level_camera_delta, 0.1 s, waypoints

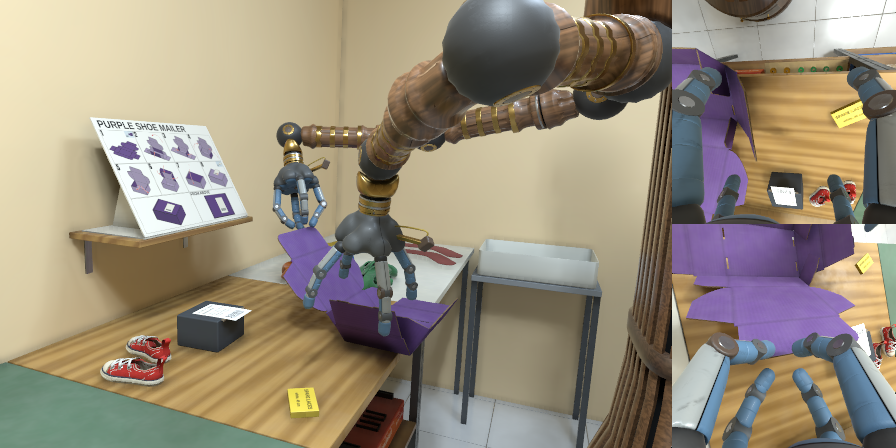R -91 222 1406, 18 87 -46, -96 6 -27, 39, tips 0 -29 178, 29 -2 178, 1 29 178, -29 -2 178. L 61 295 951, -7 98 20, 32 21 -92, 195, tips 0 110 179, 109 0 179, 0 -110 179, -109 0 179. Base. Camera 471, 1 16 99, 100 -3 0

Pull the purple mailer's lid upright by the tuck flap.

R521523490500500500502t500499500i501501501m499501500r500501501 L500500501500500500500t500500500i500500500m500500500r501500500 B500500500
